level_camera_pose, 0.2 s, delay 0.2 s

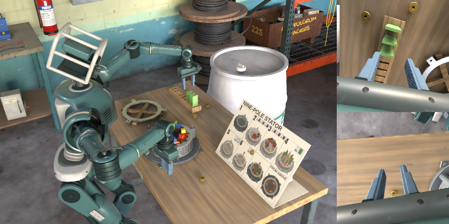R -56 996 1150, 1 100 0, -59 0 81, 30. L 65 982 1853, 1 100 0, -86 0 -51, 50. Base. Camera 1130, -3 53 85, 100 5 0
R486749538501600500441500581030 L516745713501600500414500449050 B500500500

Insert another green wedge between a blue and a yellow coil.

L518750718501600500412501453050
